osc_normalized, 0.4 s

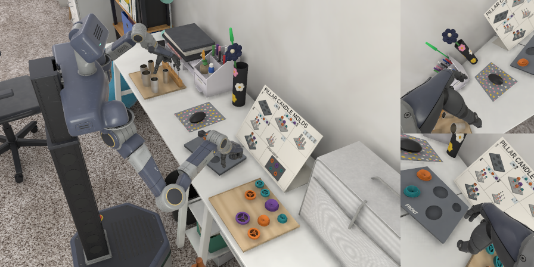R 535 -180 80, 0 0 -100, 87 50 0, 57, tips 15 11 124, 24 82 125, 6 83 125, -10 41 65, -21 40 59. L 416 325 286, 0 0 -100, -100 0 0, 96, tips 15 12 123, 23 -106 124, 6 -106 125, -10 -40 66, -22 -39 60. Base. Camera -19 -1336 1323, 26 72 -65, 94 -35 -1

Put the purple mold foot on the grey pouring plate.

[0.187, -0.549, 0.032, -0.008, 0.010, -0.185, -0.18, 0.000, 0.000, 0.000, 0.000, 0.000, 0.000, 0.000, 0.000, 0.000, 0.000, 0.000, 0.009, -0.003, -0.007, 0.005, 0.000, 0.000, 0.000, 0.000, 0.000, 0.000, -1.00, 0.000, 0.000, 0.000, 0.000, 0.000, 0.000, 0.000, 0.000, 0.000, 0.000, 0.000, 0.000, 0.000, 0.000, 0.000, 0.000, 0.000, 0.000]
